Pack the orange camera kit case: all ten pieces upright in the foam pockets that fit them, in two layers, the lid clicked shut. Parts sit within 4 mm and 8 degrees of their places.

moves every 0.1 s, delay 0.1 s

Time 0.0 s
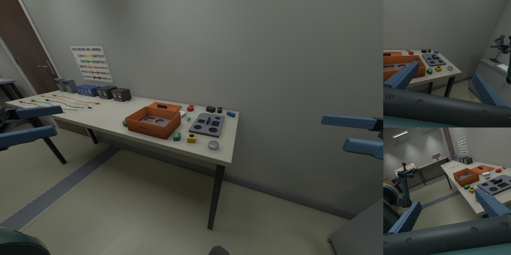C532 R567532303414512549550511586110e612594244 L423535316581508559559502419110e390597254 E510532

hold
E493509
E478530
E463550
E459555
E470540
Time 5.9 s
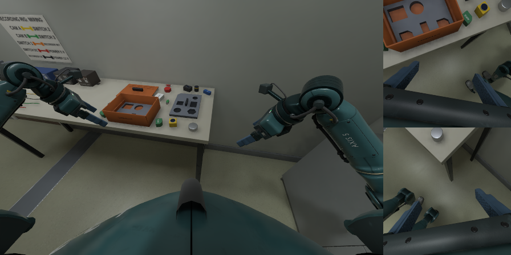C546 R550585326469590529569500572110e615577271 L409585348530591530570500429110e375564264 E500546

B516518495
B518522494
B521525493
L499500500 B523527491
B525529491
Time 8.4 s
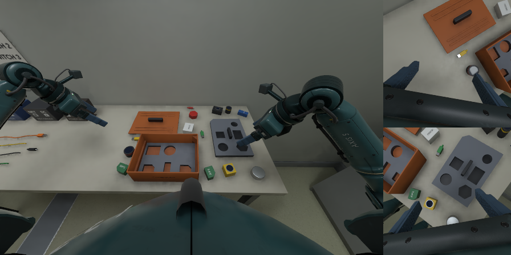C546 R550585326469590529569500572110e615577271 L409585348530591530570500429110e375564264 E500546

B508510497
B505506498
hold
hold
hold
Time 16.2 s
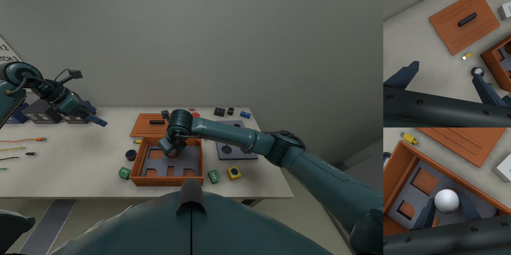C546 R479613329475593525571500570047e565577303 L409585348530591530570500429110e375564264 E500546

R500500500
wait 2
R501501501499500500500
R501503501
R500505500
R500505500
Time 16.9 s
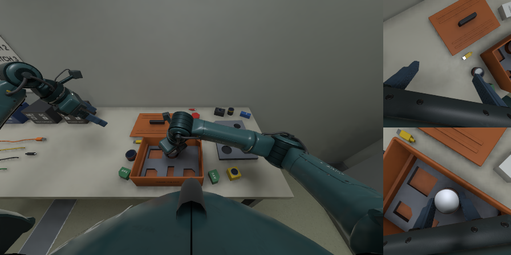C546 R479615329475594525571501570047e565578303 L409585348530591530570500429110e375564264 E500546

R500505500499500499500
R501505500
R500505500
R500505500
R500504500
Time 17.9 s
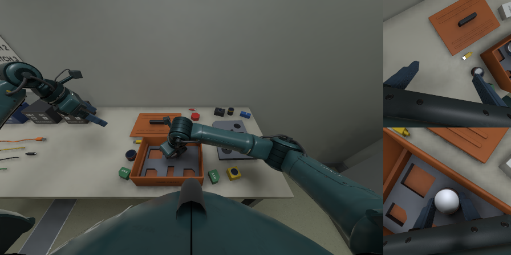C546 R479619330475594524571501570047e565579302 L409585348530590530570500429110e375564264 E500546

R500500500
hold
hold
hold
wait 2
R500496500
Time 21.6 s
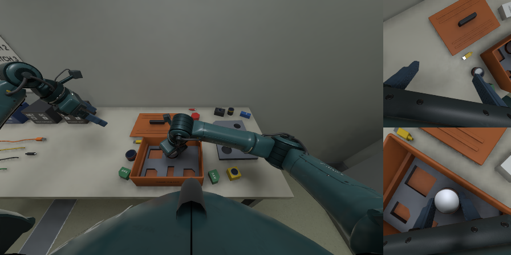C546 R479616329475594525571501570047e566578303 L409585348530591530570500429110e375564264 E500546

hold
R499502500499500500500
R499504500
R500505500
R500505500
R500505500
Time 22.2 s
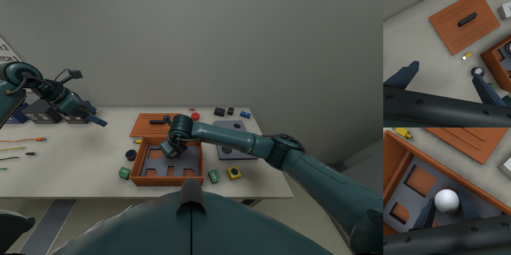C546 R479618329475594524571501570047e565579303 L409585348530591530570500429110e375564264 E500546

R500504500
R500504500
R500504500
R500506500
R500500500500500500500
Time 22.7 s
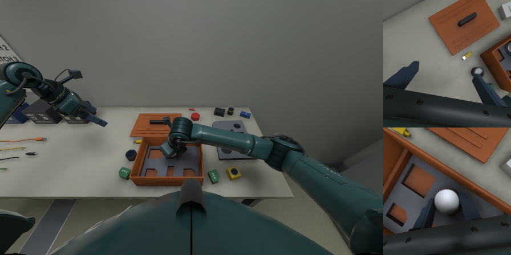C546 R479619330475594525571501570047e565579302 L409585348530590530570500429110e375564264 E500546

hold
hold
hold
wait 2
R501493500
R501487500
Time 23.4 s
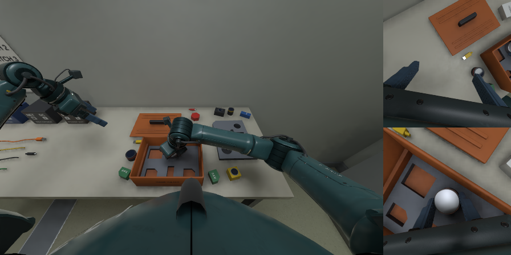C546 R479618329475594524571501570047e565579302 L409585348530591530570500429110e375564264 E500546

R500490500
hold
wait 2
R500501500
R500503500499500499500
R500504500
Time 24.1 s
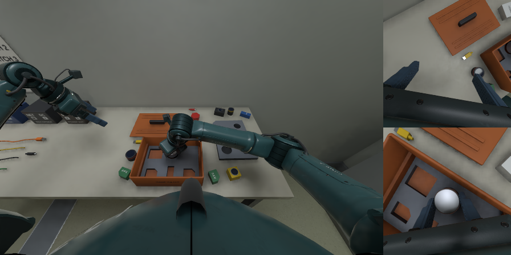C546 R479616329475594524571501570047e565578303 L409585348530591530570500429110e375564264 E500546

R500504500
R500505500
R500505500
R500503500
hold
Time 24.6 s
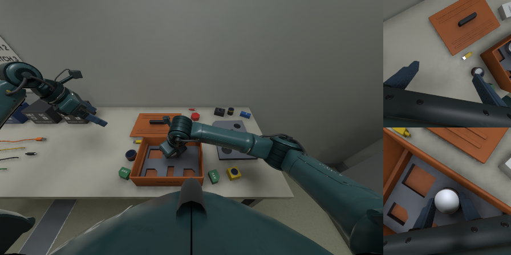C546 R479619329476594523571501570047e565579302 L409585348530591530570500429110e375564264 E500546

hold
R500500500500500500514 L500500500500500500460
R500500500500500500511 L500500500500500500460
L500500500500500500460
L500500500500500500463
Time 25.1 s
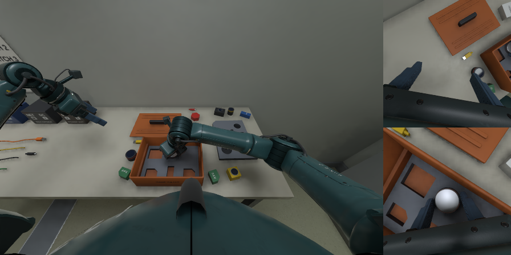C546 R479619329476594524571501570058e565579302 L409585348530591530570500429091e375564264 E500546

hold
hold
hold
hold
R500498500
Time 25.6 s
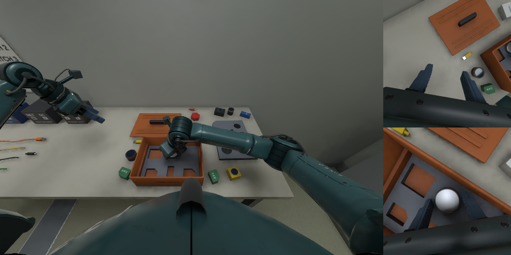C546 R479619329476594524571501570058e565579303 L409585348530591530570500429058e375564264 E500546

R500489500
R500476500
R501463500
R502454500 L502500499
R509451502 L510501496500501501500
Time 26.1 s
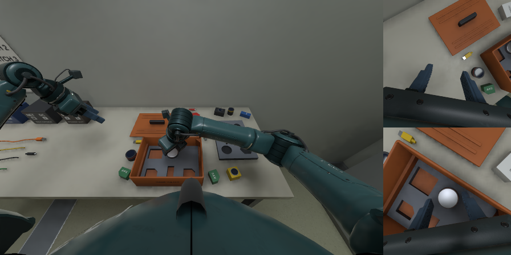C546 R480606329475594524571501570058e564572306 L409585348530591530570500429058e375564264 E500546

R519454503501500500500 L520501491499502502500
R538470507 L533502486499504502500
R554487510501499501500 L542503483498505502500
R561495511 L549505480498505503500
R562497511501499501500 L554505478498506504500
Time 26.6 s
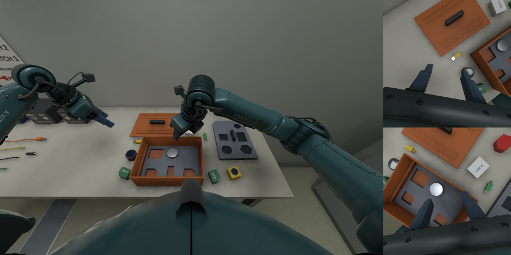C546 R499589333474593525570501571058e584566304 L425586341528592526566501424058e377566266 E500546

R561498511 L555504477498507503500
R561498511501500501500 L555504477497507503500
R561497511 L555504477497506503500e522507528
R562498510 L555504477498506503500e523501530
R562498511501499501500 L555504477498506503500e524495532
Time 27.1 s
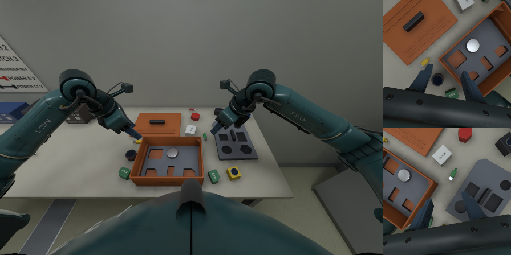C546 R533587339472592527570500571058e611563287 L456588328525595520556503417058e388571280 E500546

R562498511 L555504477497506503500e527490535
R561497511501500501500 L555503477497507502500e532490535
R560497511501500501500 L555503477497507502500e538491534
R556498510 L555503477498506502500e542486533
R550498509501500500500 L555504477498506502500e547488530
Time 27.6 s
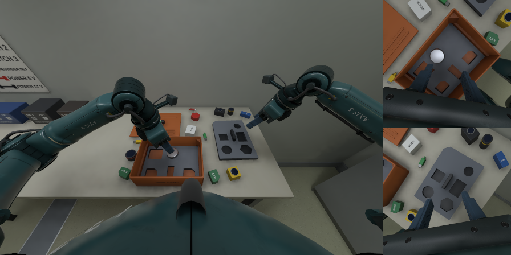C546 R567586345470591529569500572058e626556269 L486590315521597513545502411058e407565300 E500546

R537499506 L554504478497507502500e551490526
R525499504 L552505478497506502500e551488521
R513499503500500500500 L548509480498505502500e547493514
R504500501 L542516483498505501500
L528524489499504500500
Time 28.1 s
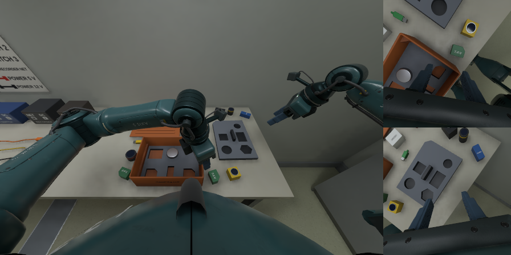C546 R582585347469590530569500572058e628553265 L514594303517598507535501406058e434561310 E500546

L514530495
L505529498
L501522500
L500512500500500500500
hold
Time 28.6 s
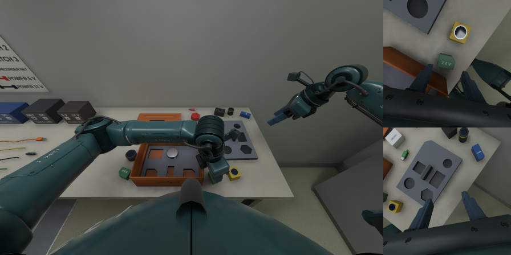C546 R582585347469590530569500572058e628553265 L520607301517598506532500405058e436567308 E500546

hold
hold
L501508501
L502516501499501500500
L503521501
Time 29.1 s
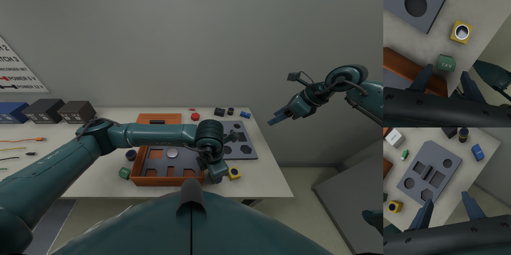C546 R582585347469590530569500572058e628553265 L521611301517598505532500405058e436569307 E500546

L503522502500501500500
L503520501
L503515501
L501508500
L500502500
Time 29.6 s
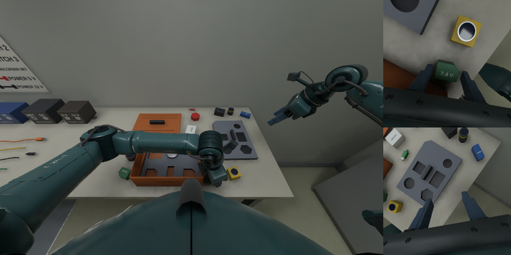C546 R582585347469590530569500572058e628553265 L522620302517598505531499405058e437573305 E500546

hold
hold
L500500500500500500474
hold
hold
hold
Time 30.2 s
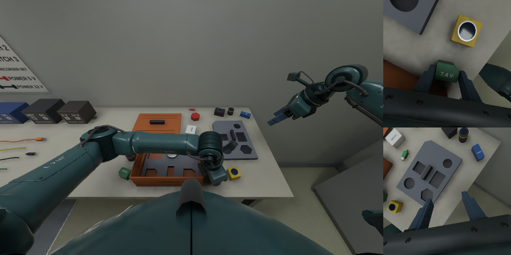C546 R582585347469590530569500572058e628553265 L522620302517598505531499405044e437573305 E500546

hold
hold
L500494500
L500483500
L501470500
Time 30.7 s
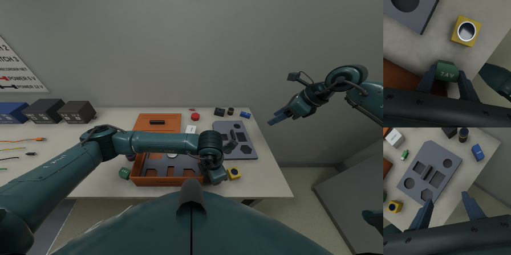C546 R582585347469590530569500572058e628553265 L522618302517598505531500405043e437572306 E500546

L501461500
L501456500
L500454500500499500500
L490460501499493501500
L473472502499483502500e481479505
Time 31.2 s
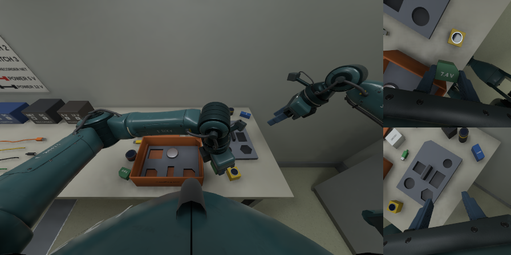C546 R582585347469590530569500572058e628553265 L522596302517598506533500406043e439562310 E500546

L459485502499476502500e466483501
L453497502499472502500e458486497
L451504502498470502500e455487493
L451506502499470501500
L451506502500470501500
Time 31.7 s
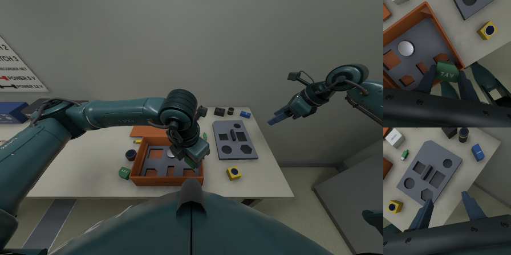C546 R582585347469590530569500572058e628553265 L495591303510599511578499437043e416553307 E500546

L451506502500471501500
L451507502501471501500
L450507502501470501500
L456512502501474501500
L465522501502480500500
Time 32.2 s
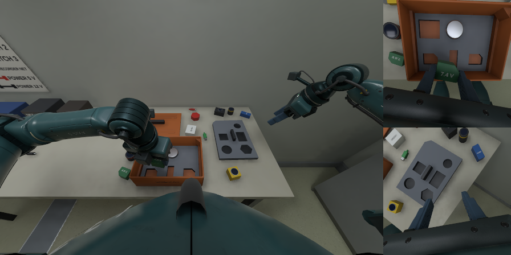C546 R582585347469590530569500572058e628553265 L469596305502599516599500487043e393555293 E500546

L476528501501487500500
L487529500501494500500
L495528500
L498525500
L498517500
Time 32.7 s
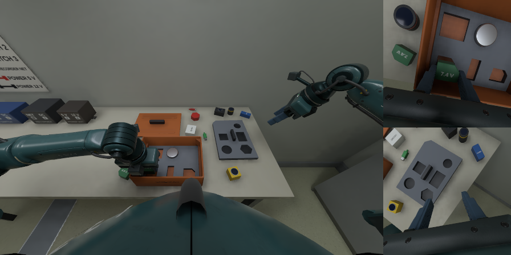C546 R582585347469590530569500572058e628553265 L462611305501598518600500499043e386561284 E500546

hold
L500501500
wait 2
L500501500
L499503501500500501500
L499504502
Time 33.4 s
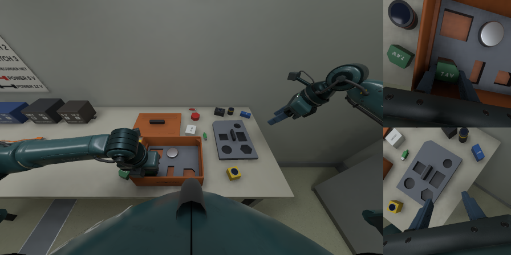C546 R582585347469590530569500572058e628553265 L462613305501598518600500499043e386562284 E500546

L500505502
L500505501
L500505500
L500505500
L500505500
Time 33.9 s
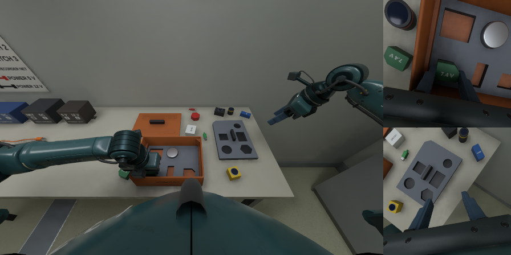C546 R582585347469590530569500572058e628553265 L462616306500598518600500499043e387563283 E500546

L500505500
L500505500
L500504500
hold
hold
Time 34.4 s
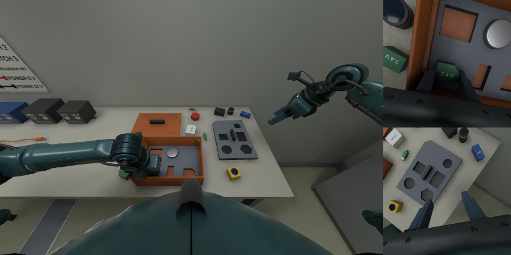C546 R582585347469590530569500572058e628553265 L462618306500598518600500499043e387564283 E500546

R491502501500503500511 L500501500500500500515
R480505502499506500500 L500498500500500500507
R469508504499510499500 L500489500
R461510505499514498500 L500478501e500488505
R453511506499516499500 L501466501e501483508
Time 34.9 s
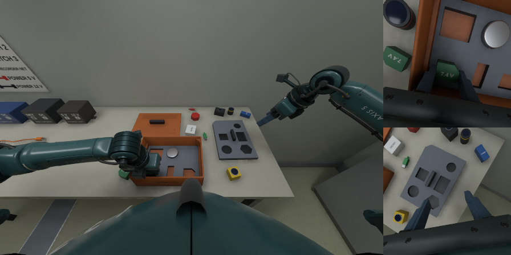C546 R569588349475591532579500561069e624557272 L462614306500598518600500499045e386562284 E500546

R449512507499518499500 L500458501e501480509
R447513507499519499500 L494454506500503499500
R447513506500518500500 L485455513500507498500
R447513506501518500500 L473465522502511497500
R447512507501519500500 L464478529504515497500
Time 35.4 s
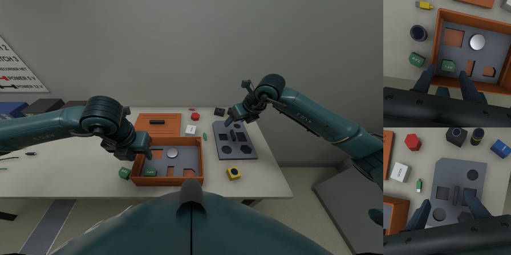C546 R540596352488592537595500531069e605567291 L455591311504598519599498489050e380550281 E500546

R446512506502519500500 L457488534505518497500
R447513506502518500500 L455493535505519496500
R449513506503518501500 L455495535506519497500
R449512506503518501500e449500519 L454495536507519498500
R454512506503515501500e456489518 L454496536508519498500
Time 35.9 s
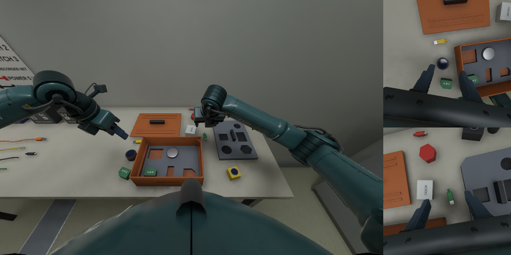C546 R511603356502591542600499496069e576571304 L431587330517595524589495455050e370545262 E500546

R462511506503512501500e464486514 L455496535508518497500
R476512505502509500500e475488509 L460495531508516498500
R487511505501505500500e486494504 L466496526507514499500
R495507504 L475498520505511500500
R499502501500500501500 L483498514504507500500
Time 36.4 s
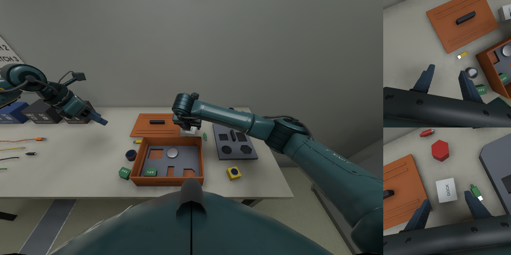C546 R499609359509589544598500481069e564567309 L411585346529591528573498431050e369544259 E500546

R500500500 L491499507503504500500
hold
hold
hold
R501507503500501500500
R501514507
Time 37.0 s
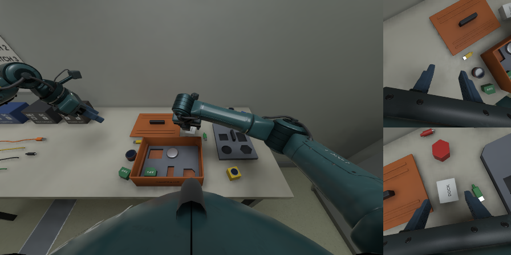C546 R499609359508589544598500481069e564567308 L409585348530591530570500429050e369544260 E500546

R502519509500501500500
R502521510
R502518509
R501513507
R500507504
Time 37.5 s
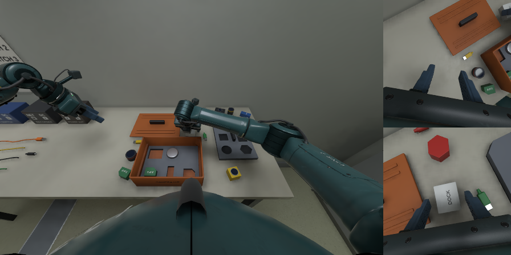C546 R500619364509589544598500480069e562570307 L409585348530591530570500429050e369544260 E500546

hold
R500500500
hold
R501500500500500500466
hold
R500500500
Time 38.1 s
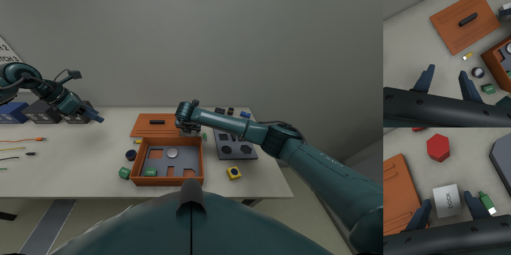C546 R500620364509589544598500480058e562570307 L409585348530591530570500429050e369544260 E500546

hold
hold
hold
R500498500
R500489500
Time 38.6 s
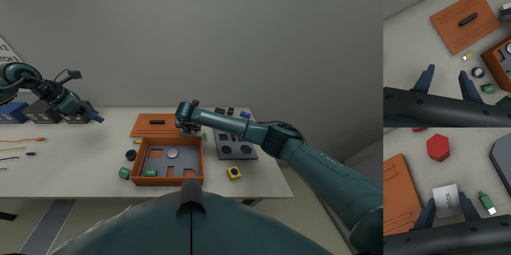C546 R500620364509589544598500480047e562570307 L409585348530591530570500429050e369544260 E500546

R500477500
R500466500
R498460498499498499500
R492461492496490498500
R485465485494481497500
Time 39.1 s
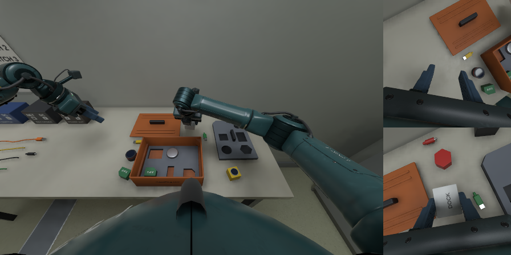C546 R498602363507590542599499487047e562562310 L409585348530591530570500429050e369544260 E500546

R481476481493475497500
R478485480492473498500
R478492479493472499500
R478495478494471500500
R478496479495471501500
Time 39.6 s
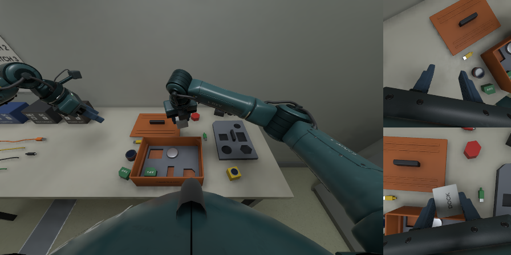C546 R487594352490595530592497538047e561557312 L409585348530591530570500429050e369544260 E500546

R478496479496472501500
R478497479498472502500
R478497478499471503500
R479497479499471504500
R479497479500471505500
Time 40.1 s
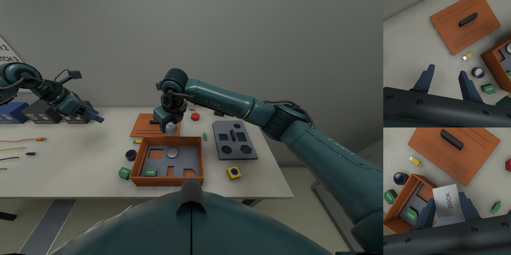C546 R474592340473595516559503581047e559557312 L409585348530591530570500429050e369544260 E500546

R478500479501472505500
R478503479502472506500
R479508480503473507500
R482514483503476507500e497517495
R487521488503483505500
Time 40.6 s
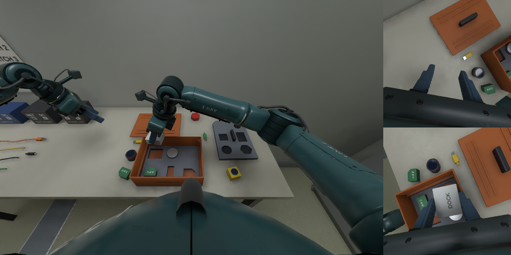C546 R463595329457590502510503599047e557563311 L409585348530591530570500429050e369544260 E500546

R492526494502491503500
R497529499501496502500
R500528501
R501525502
R500520502
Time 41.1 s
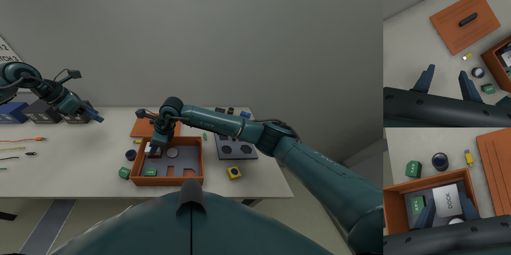C546 R461610328454589500502501600047e557570307 L409585348530591530570500429050e369544260 E500546

R500512501
hold
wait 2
R500500501
R499502502499499500500
R498504502
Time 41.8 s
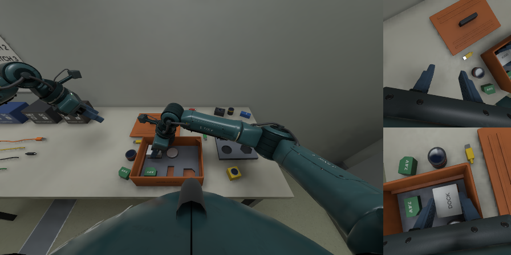C546 R461613328454589500502501600047e557572307 L409585348530591530570500429050e369544260 E500546

R498505502
R499505501
R500505500
R500505500
R500505500
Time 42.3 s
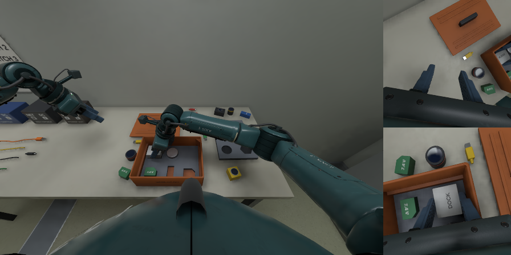C546 R460616329454589499501502600047e556573306 L409585348530591530570500429050e369544260 E500546

R500505500
R500505500
R500504500
hold
hold
